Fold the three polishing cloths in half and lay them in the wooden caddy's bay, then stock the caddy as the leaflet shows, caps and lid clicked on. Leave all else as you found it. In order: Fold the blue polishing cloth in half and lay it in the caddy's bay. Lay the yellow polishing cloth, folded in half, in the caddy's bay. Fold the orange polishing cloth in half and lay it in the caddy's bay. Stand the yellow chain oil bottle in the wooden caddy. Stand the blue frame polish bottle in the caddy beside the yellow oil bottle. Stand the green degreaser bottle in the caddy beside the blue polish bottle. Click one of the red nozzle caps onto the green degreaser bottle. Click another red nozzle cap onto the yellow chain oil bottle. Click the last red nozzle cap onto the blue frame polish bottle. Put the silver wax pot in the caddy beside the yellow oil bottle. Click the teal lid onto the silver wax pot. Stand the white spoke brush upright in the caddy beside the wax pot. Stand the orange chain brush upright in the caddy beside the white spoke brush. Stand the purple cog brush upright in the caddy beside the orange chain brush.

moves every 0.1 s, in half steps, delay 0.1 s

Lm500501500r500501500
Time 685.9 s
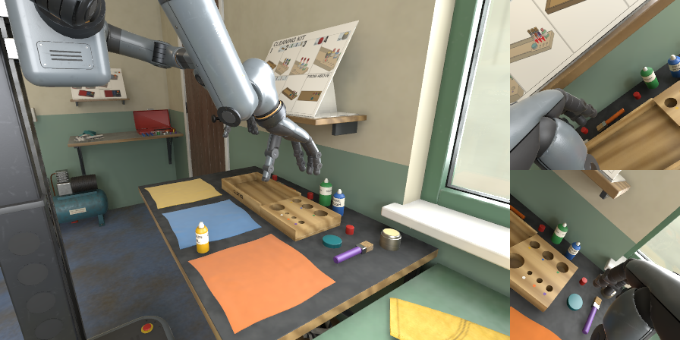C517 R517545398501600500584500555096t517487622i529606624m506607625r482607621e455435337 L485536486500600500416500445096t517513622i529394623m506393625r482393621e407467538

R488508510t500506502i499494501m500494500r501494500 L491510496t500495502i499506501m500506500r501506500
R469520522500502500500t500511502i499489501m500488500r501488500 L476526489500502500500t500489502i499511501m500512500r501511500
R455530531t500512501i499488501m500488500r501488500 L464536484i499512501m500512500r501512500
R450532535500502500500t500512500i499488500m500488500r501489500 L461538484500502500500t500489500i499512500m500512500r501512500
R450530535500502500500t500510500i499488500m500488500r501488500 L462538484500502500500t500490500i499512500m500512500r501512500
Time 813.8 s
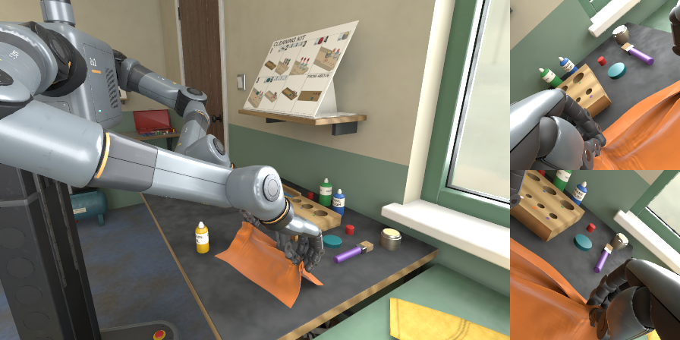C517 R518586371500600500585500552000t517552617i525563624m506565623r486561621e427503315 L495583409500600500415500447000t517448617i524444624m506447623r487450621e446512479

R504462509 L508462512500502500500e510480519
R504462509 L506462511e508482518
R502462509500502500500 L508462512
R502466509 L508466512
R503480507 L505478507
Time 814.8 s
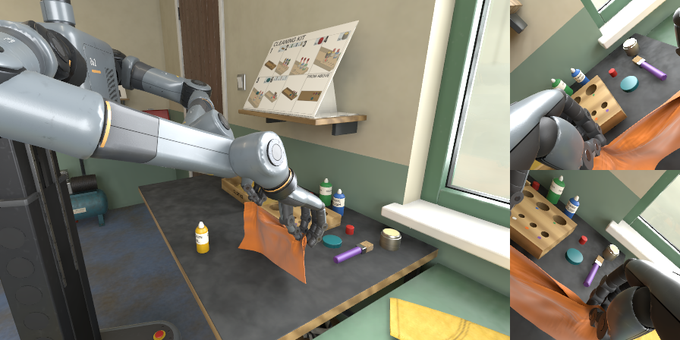C517 R520574374499600499586501552000t517552617i525563624m506565623r486561621e428497314 L497570413499600500414500448000t517448617i524444624m506447623r487450621e449505486

hold
hold
hold
hold
hold
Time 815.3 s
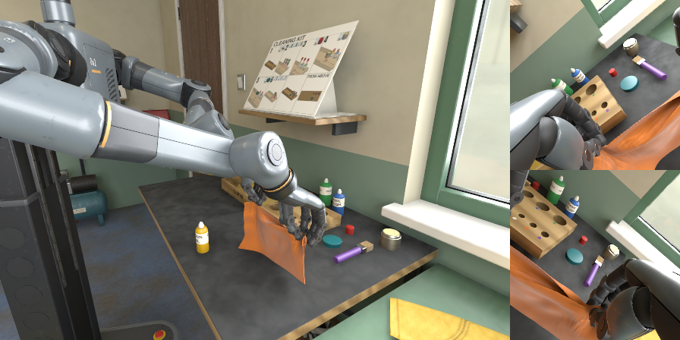C517 R520574374499600499586501552000t517552617i525563624m506565623r486561621e428497314 L497570413499600500414500448000t517448617i524444624m506447623r487450621e449505486

hold
hold
hold
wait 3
R500498502 L500498502
R499492506502500498500 L499486504501500496500
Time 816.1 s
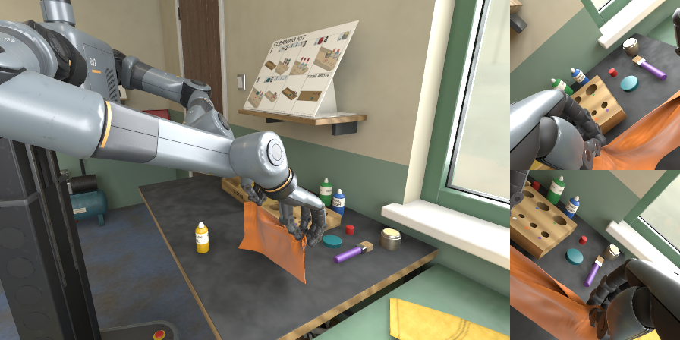C517 R520574374499600499586501552000t517552617i525563624m506565623r486561621e428497314 L497570413499600500414500448000t517448617i524444624m506447623r487450621e449505486

R498484512503500495500 L499472506
R495480513503500495500 L498466508503500496500
R498480512503500495500 L498464508503500495500t505480488i498521490
R498482512503500495500t505520488 L498466508503500495500
R498484512503500496500 L498468508503500496500t500513507i500500501m500498503r500502500e507478508
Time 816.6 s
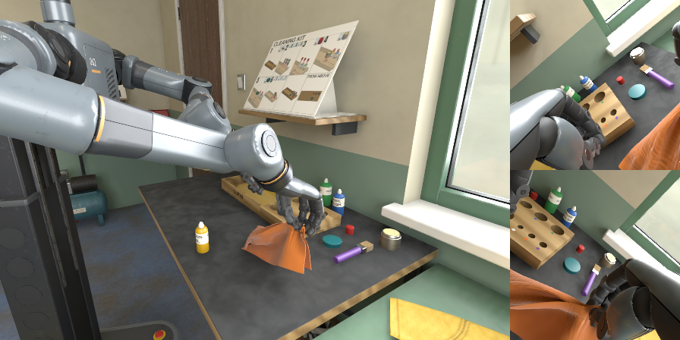C517 R519569377504600502585496552000t517552617i525563624m506565623r486561621e427496313 L497562415504600502414504448000t517447617i524443624m506450622r487450621e450503488

R498490508502500498500 L499480504t499511506i500504500m500499502r500501500e505482503
R499496504i498477491 Lr500498500e500498502
Lt500503501i499507497m500501499
L500500500t501490495i499514494m500505497r500498500
Rt505521487m500491497r500499500 Lt500498499i499509497m500502499
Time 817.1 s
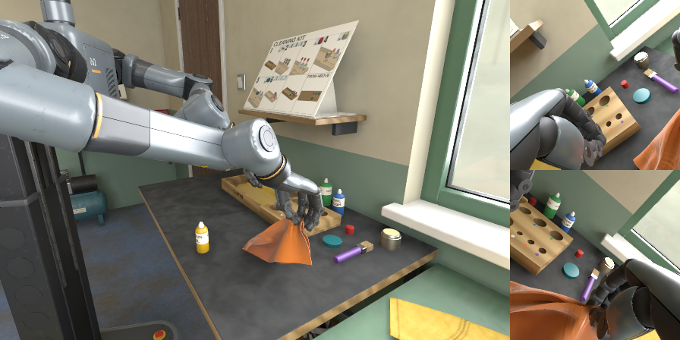C517 R519567378505600503585494552000t517552617i525563624m506565623r486561621e426496313 L497558416505600503414506448000t518450620i524442626m506450624r487449621e450500489

Lt499507502i500504499m500500501
Lt499508502i500503499m500499500
Lm500499500
Lt499506502m500498501
Lt499506502i500502499
Li500502500
hold
R500492502 L497500504496500497500t498508502i500501500m500496501r500498501
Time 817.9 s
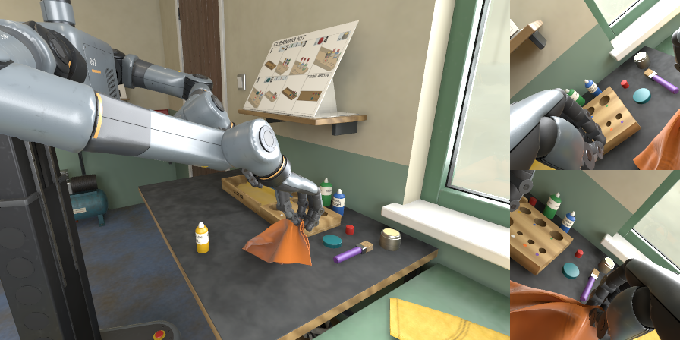C517 R519567378505600503585494552000t517552618i525563624m506565624r486560621e427496313 L497558416505600503415506448000t518452620i524443625m506450624r487448621e450500489

R499478504496500499500 L494504511487500493500t498519504i501490501m500485503r499489502
R499466506494498501500 L490508518478498489500t498534503i502476501m500475502r498478502
R496462509494498501500 L488508520474498488500t500535501i503473500m500468500r497469499
R496462509494498501500 L488508520474500488500t500524500i502480499m500478499
R498462508494498501500 L488508518476500487500m500487498
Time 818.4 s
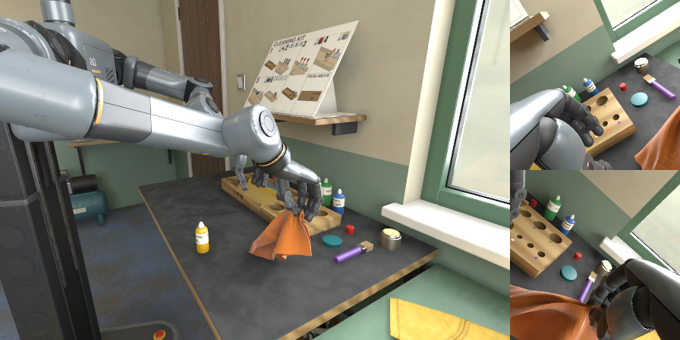C517 R519561379505600500585496553000t517552618i525563624m506565624r486560621e427492313 L496560418512599489415504447042t516483623i526422627m506426627r485427623e448504498

R499462506494498501500 L488510516476498487500t500503500i500497499m500496499
R497462505494498501500 L489510514476498489500e480514547
R496464507494498499500 L491512514476500489500
R498462510494498499500 L491516512476500487500
R496464509494498499500 L494518509476498487500t501499501i500501500m500501500
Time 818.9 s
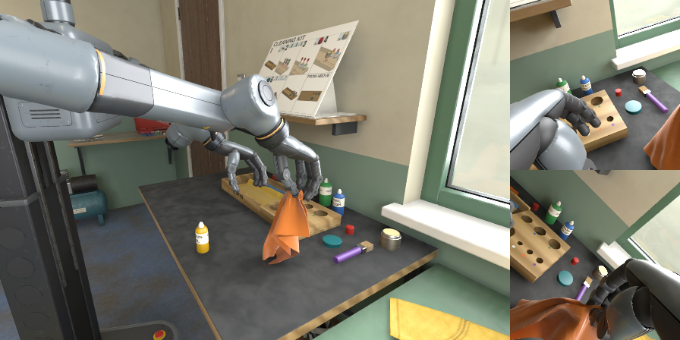C517 R518551381505600494584499554000t517552617i525563624m506565624r486560621e428487313 L493562422523591466416501446064t516494623i527413625m506413625r484414621e443509512

R496464509494500499500 L497518505478500487500
R496464509496500499500 L497522504478500487500
R496464509496500497500 L500524500479500485500
R496462509495500497500 L500526500479500485500e466540515
R496464511495500497500 L500526498479500485500e457552511
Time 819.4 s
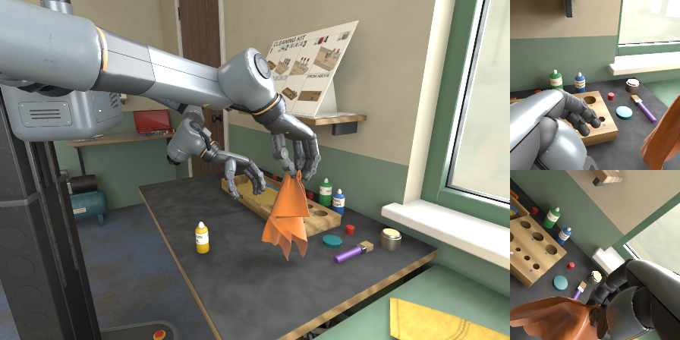C517 R517541384507599490584500555000t517552617i525563624m506565624r486560621e429484313 L493567422534579448416500445062t517493624i527414625m506414625r484414621e436516519

R496464511496500497500 L500526500479500485500e451558508
R496464511496500497500 L500526498479500485500e448558505
R496468509496500497500 L500522498482500488500e455546501
Le476524499
R498496500
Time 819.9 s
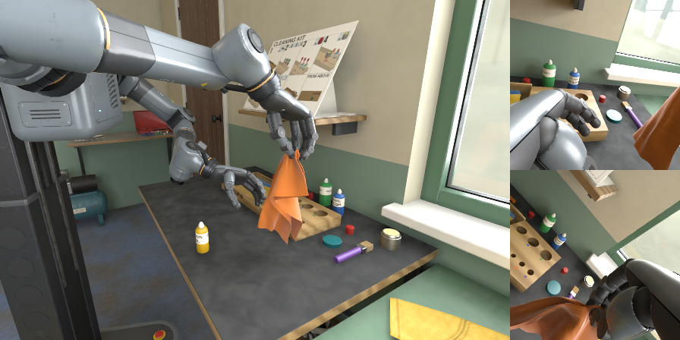C517 R516531386510598486584500555000t517552617i525563625m506565624r486560621e430481314 L493573421543563435416500445062t517493624i527414625m506414625r484414621e424530521

L500502500
hold
hold
hold
hold
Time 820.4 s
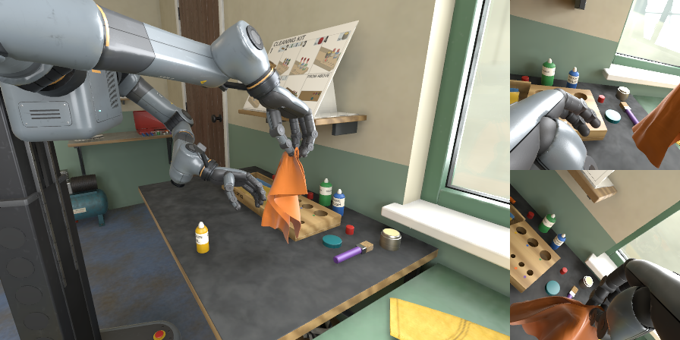C517 R516531386510598486584500555000t517552617i525563625m506565624r486560621e430481313 L493574421543562434416500445062t517493624i527414625m506414625r484414621e423531521

hold
hold
hold
hold
hold
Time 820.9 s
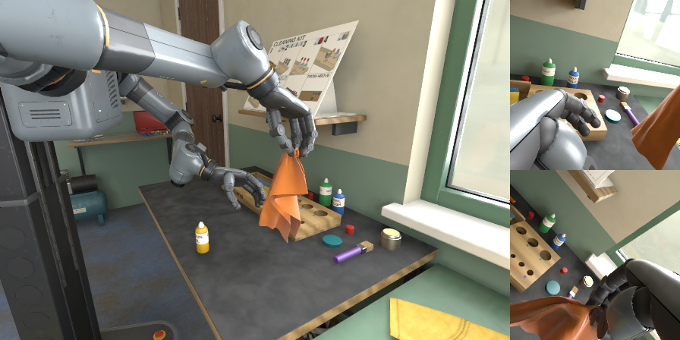C517 R516531386510598486584500555000t517552617i525563625m506565624r486560621e430481313 L493574421543562434416500445062t517493624i527414625m506414625r484414621e423531521

hold
R500500500
hold
hold
hold
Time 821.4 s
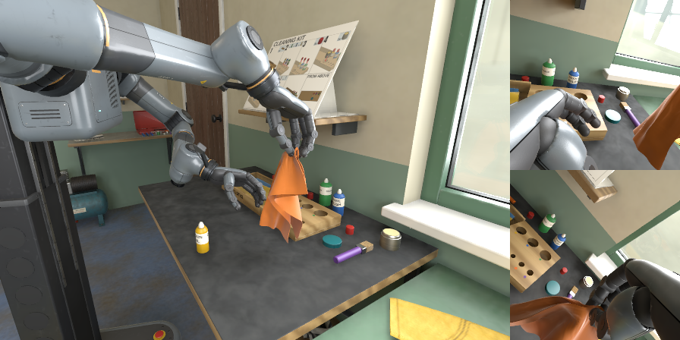C517 R516531386510598486584500555000t517552617i525563625m506565624r486560621e430481313 L493574421543562434416500445062t517493624i527414625m506414625r484414621e423531521

hold
hold
hold
hold
hold
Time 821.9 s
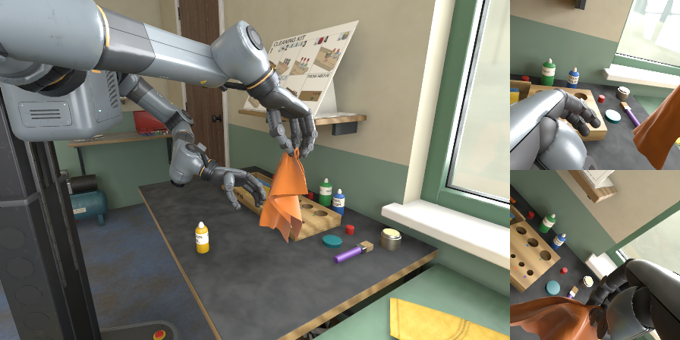C517 R516531386510598486584500555000t517553617i525563625m506565624r486560621e430481313 L493574421543562434416500445062t517493624i527414625m506414625r484414621e423531521

hold
hold
hold
hold
hold
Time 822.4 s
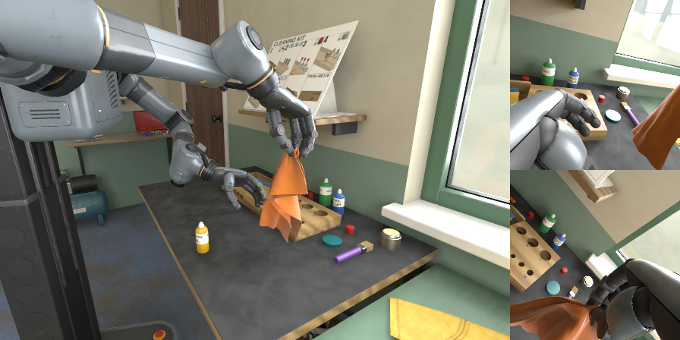C517 R516531386510598486584500555000t517553617i525563625m506565624r486560621e430481313 L493574421543562434416500445062t517493624i527414625m506414625r484414621e423531521

R498500502500488500500 L502500502500504500500t500501500m500502500r500502500
R495498503500474500500 L501500504500508500500t500498500i500503500e488502510
R493498505500470500500 L501500506500508500500e483508511
R493498505500470500500 L501500506500508500500e485506511
R493498503500470500500 L501500506500508500500t500498500m500502500e485504511
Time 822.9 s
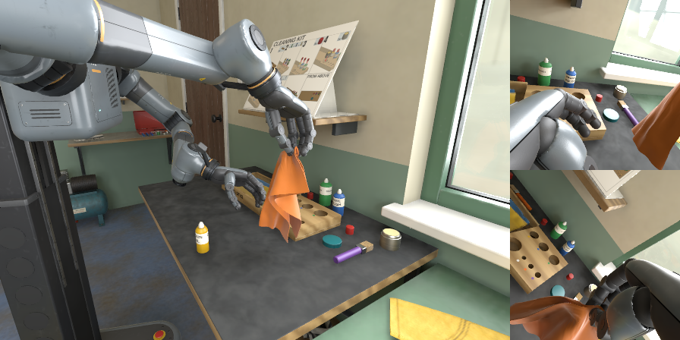C517 R515531387512598487574500567000t517553617i525563625m506565624r486560621e428479313 L493574422540562432414500449059t517492624i527416625m506416625r484416621e421532523

R495498503500470500500 L503500507498508500500t500489499i500505499m500504499e486504509
R495498505500470500500 L501502504498508500500t500502500i500500499m500500499e488504510
R493498505500470500500 L501502506500508500500t500502500m500499500e488504510
R493498503500470500500 L503500507500508500500i500497500e488502508
R495498503500470500500 L501500504500510500500e488502508
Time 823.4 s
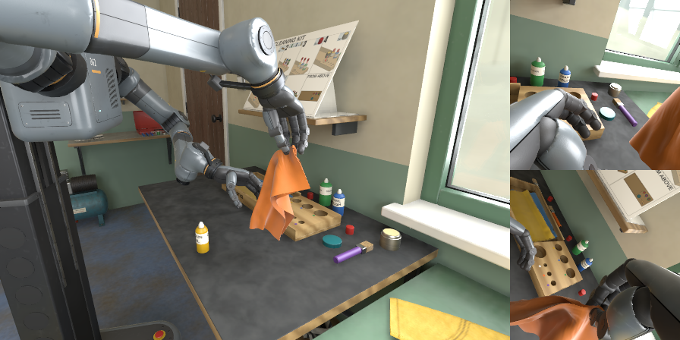C517 R514530388515598491552500586000t517553617i525563624m506565624r486560621e428477313 L494574423535561429410500456055t517489624i527418624m506417624r484416621e417533526

R495498503500470500500 L501500504500508500500e488504508
R493500503500470500500 L503500507500508500500e489504506
R493500503500470500500 L503500505500508500500e494498507
R493498503500470502500 L503502505500508500500e500492508
R495498503500470502500 L504502503500508500500
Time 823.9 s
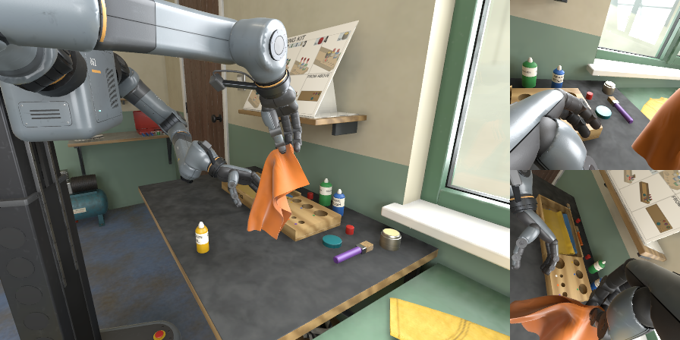C517 R512530389518598496525500597000t516553617i525563624m506565624r486560621e430479314 L494574425529561427407500463057t517490624i527417624m506417625r484416621e415533528

R495500503500470500500 L504500501500508500500
R495500503500470500500 L504500501500510500500
R495498503500470500500 L506500501500510500500
R493498505500470500500 L506502501500508500500
R493498505500470502500 L506502501500508500500
